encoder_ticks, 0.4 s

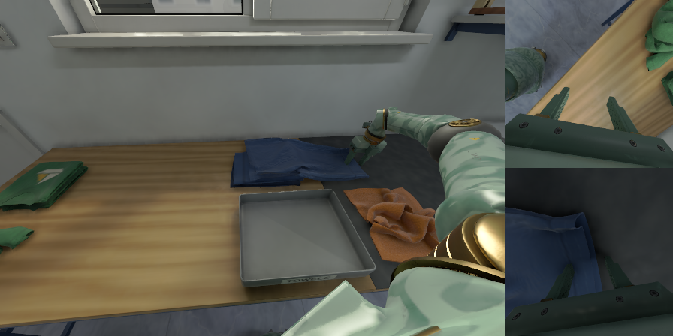R joints 92 73 -109 40 -87 80 -35, 428 -709 16, 12 3 -99, -43 -90 -8, 57. L joints 71 60 -46 120 129 -136 19, 459 310 166, 18 2 -98, 98 13 18, 70. Torso joints 288. Base. Head -30 42. Camera 158 -41 490, 64 -37 -67, -50 -87 0
3096,2877,805,2499,1056,2958,1652,57,2856,2735,1520,3411,3515,495,2268,70,288,0,0,2048,1708,2526

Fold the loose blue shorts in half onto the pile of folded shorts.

3097,2880,806,2522,1051,2949,1674,42,2858,2734,1518,3411,3516,494,2270,70,288,0,0,2048,1708,2526
